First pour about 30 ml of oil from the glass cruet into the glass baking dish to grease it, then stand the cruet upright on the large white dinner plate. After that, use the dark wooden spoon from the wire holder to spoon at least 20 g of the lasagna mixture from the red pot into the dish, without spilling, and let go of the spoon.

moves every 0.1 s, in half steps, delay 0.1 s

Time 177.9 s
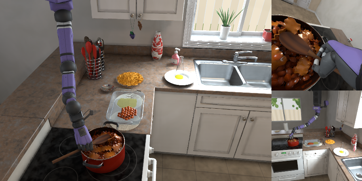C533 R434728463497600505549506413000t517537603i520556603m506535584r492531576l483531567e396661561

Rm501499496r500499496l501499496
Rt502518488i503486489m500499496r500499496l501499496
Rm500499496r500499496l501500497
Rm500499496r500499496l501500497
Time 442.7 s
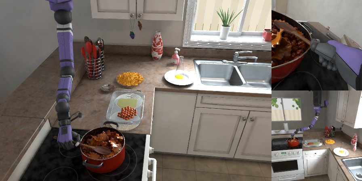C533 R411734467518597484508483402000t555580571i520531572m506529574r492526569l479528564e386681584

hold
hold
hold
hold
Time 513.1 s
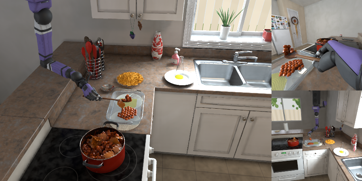C533 R438720567572568485513466407003t515538621i522560622m505551622r489541610l483530587e328693648

R511488513474492522500
R510488511472490520500
R511486507470488519500
R511484507471486517500
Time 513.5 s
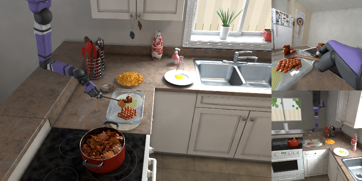C533 R440717569562575475524452416003t515538621i522560622m505551622r489541610l483530587e328693645

R514482503469486517500
R511484505469486517500
R514484503469484517500
R514484503471484516500
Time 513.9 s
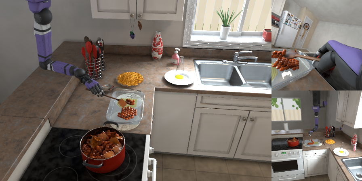C533 R442714570555576464538439431002t515538621i522560622m505551622r489541610l483530587e328693644

R514486503471482516500
R513486505471482516500
R512486503469480515500
R512486501470480513500
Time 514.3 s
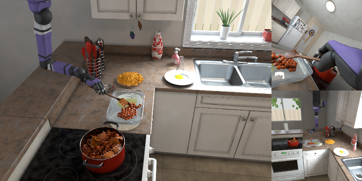C533 R445711570551573455553432450002t515538621i522560622m505551622r489541610l483530587e329693645

R512488501472478514500
R512488501472478514500
R512488501472478512500
R512488501472478512500
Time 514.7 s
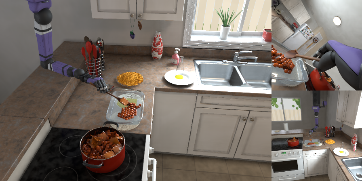C533 R447708570551568447566430473002t515538621i522560622m505551622r489541610l483530587e330693646

R511488499474478512500
R511488499477478511500
R508490500481484510500
R506494501486488507500
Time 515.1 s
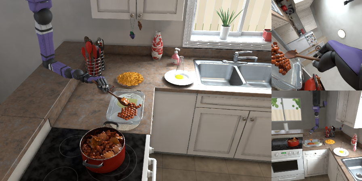C533 R449706570554562443574433497002t515538621i522560622m505551622r489541610l483530587e334694647

hold
hold
hold
hold
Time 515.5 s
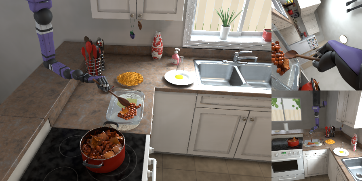C533 R450705570555560442576435505002t515538621i522560622m505551622r489541610l483530587e335694647

hold
hold
hold
hold
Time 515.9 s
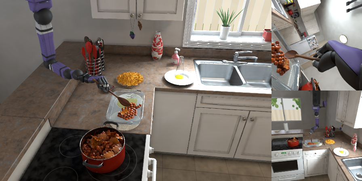C533 R450705570555560442576435505002t515538621i522560622m505551622r489541610l483530587e335694647

hold
hold
hold
hold
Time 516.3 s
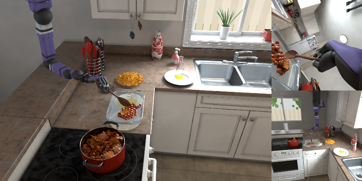C533 R450705570555560442576435505002t515538621i522560622m505551622r489541610l483530587e335694647

hold
R498500500505504497500
R494500499512510495500
R492502498521516491500
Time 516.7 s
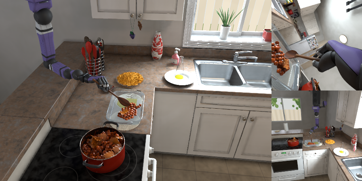C533 R450705570555561442576435503002t515538621i522560622m505551622r489541610l483530587e335694647

R490502498526520488500
R488504497530524487500
R486504499531524485500
R486504497531524485500
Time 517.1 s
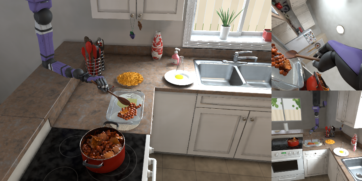C533 R449705570553565446571431486002t515538621i522560622m505551622r489541610l483530587e332694647

R486502497531524485500
R487502495531524485500
R487502493531524485500
R486504488531522485500
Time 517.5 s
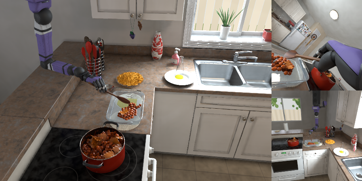C533 R445707569551572453557431456002t515538621i522560622m505551622r489541610l483530587e330693646

R487502486531518483500
R484502482532518481500
R483502479532516479500
R483502477532516479500
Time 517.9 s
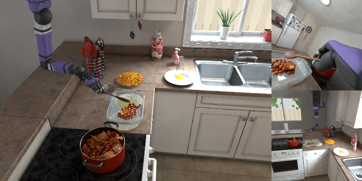C533 R443707568554575461544436437002t515538621i522560622m505551622r489541610l483530587e330693645

R483504477532514479500
R483502471532514479500
R477500459532512479500
R470494439533512477500
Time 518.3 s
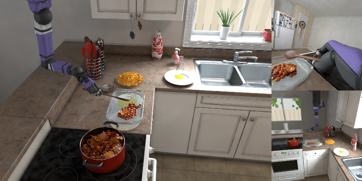C533 R439708562562574474526449418002t515538621i522560622m505551622r489541610l483530587e331694646

R464492421531512477500
R458488403526510480500
R456486394521506483500
R453484389516504485500
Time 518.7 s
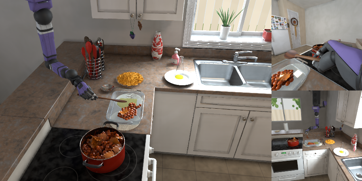C533 R433706548571568484512465407002t515538621i522560622m505551622r489541610l483530587e339695646

R455484392516502487500
R456484394513502489500
R461486393511502490500
R464490398508502492500
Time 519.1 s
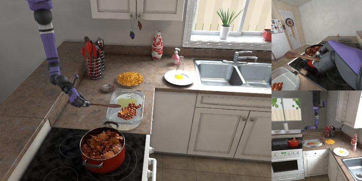C533 R424703526577563489507474404002t515538621i522560622m505551622r489541610l483530587e348695631

R466490399506502493500
R467494401505502495500
R471496402503502497500
R472498404501502496500
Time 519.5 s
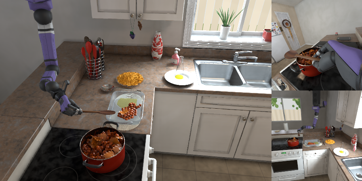C533 R417701505580559491505479402002t515538621i522560622m505551622r489541610l483530587e350692611

R474498407500502498500
R473498409500502498500
R475498411500502498500
R479500429
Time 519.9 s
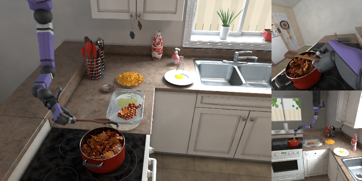C533 R413701488581558491504480402002t515538621i522560622m505551622r489541610l483530587e349685594

R484498449500502500500
R492500475
R498500491
hold
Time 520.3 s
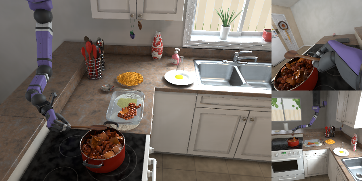C533 R409700475582557491503480402002t515538621i522560622m505551622r489541610l483530587e348679584

hold
hold
hold
hold
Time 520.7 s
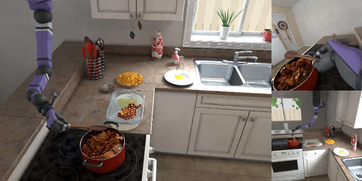C533 R409700475581557490503480402002t515538621i522560622m505551622r489541610l483530587e348679584

R500500500500500498500
hold
hold
hold
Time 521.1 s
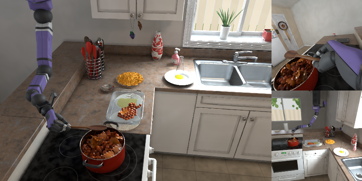C533 R409700475582557491502480402002t515538621i522560622m505551622r489541610l483530587e348679584

hold
hold
hold
hold
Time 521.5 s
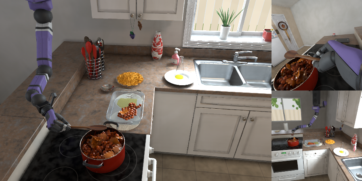C533 R409700475582557491502480402002t515538621i522560622m505551622r489541610l483530587e348679584

hold
hold
R500498500501500502500
R497494495502500509500
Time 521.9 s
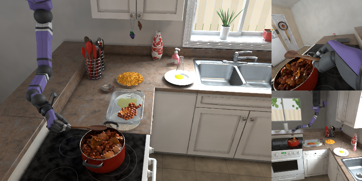C533 R409700475582557491502480402002t515538621i522560622m505551622r489541610l483530587e348679584

R492486490504500516500
R487478484506498524500
R484472482506498533500
R483468479507498537500
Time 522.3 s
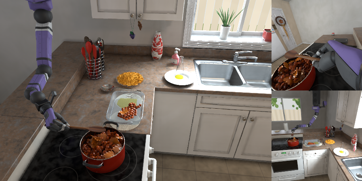C533 R407698473576565492504483402002t515538621i522560622m505551622r489541610l483530587e348677581

R484468480509498537500
R484468480509498537500
R486470480507498539500
R492474484507498539500
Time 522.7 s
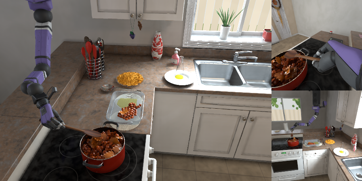C533 R403693469557582497509490401002t515538621i522560622m505551622r489541610l483530587e350670573

R498478483505498536500
R506482485503498536500
R509484488501496535500
R513486491500496531500
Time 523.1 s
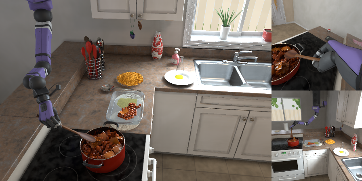C533 R401689466537593501512496401002t515538621i522560622m505551622r489541610l483530587e355663567

R511490490499498529500
R512494493500498527500
R516500496500498523500
R513510497501498519500
